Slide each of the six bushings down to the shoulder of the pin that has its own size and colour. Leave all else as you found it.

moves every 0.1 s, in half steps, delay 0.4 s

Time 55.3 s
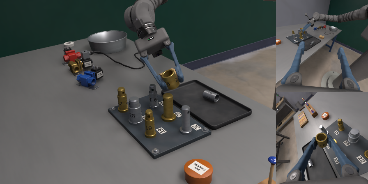C528 R512595437532555423406531484035e511554569 L624564444414524545547500588124e736590460

R493506490488488518500
R496504495
hold
hold
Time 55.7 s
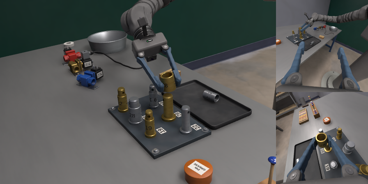C528 R509595433533552421406510468035e512557565 L624564444414524545547500588124e736590460

R500500500498498501500
hold
hold
hold
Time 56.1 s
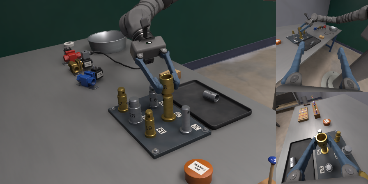C528 R508595432533550420407500462035e512558564 L624564444414524545547500588124e736590460

hold
R502504499499500503500
R502508499498500505500
R502514499
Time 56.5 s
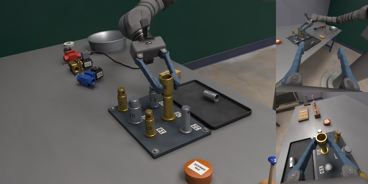C528 R508595432533550420408500462035e512558563 L624564444414524545547500588124e736590460

R502518499498500505500
R502520499
R500522500
R500530500
R500540500
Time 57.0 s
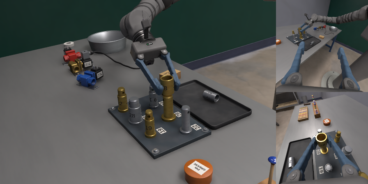C528 R509597432532550420408498462035e513559564 L624564444414524545547500588124e736590460

R500554500
R500562500
R500564500
R500558500
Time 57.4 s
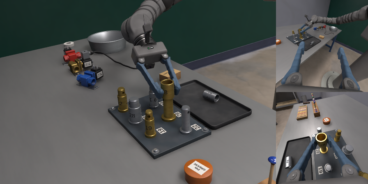C528 R509600432532550419408496462035e513560564 L624564444414524545547500588124e736590460

R500546500
R500534500
hold
hold
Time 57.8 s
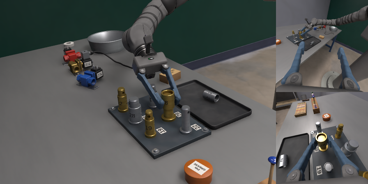C528 R509609432532550419408496461035e516564562 L624563444414524545547500588124e736590460

hold
hold
R500504500500500500511
hold
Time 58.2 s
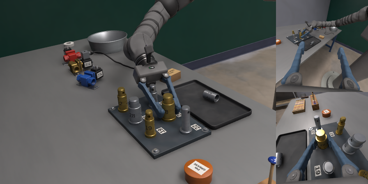C528 R509615432532550419408496462035e517567561 L624564444414524545547500588124e736590460

hold
hold
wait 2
R498490505
R496474515
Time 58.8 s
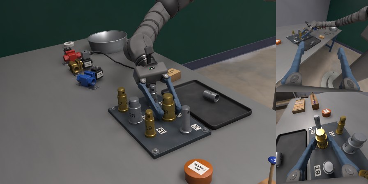C528 R509616432532550419408496462046e517567561 L624564444414524545547500588124e736590460

R491448530
R486422548503498501500
R493402562508494503500
R506392574516488506500
R535400579521484508500
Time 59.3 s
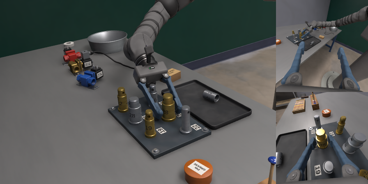C528 R508615432532550419408496462046e517567562 L624564444414524545547500588124e736590460

R566418580526480508500
R592446575528478509500
R613476568528478509500
R624510557527478512500
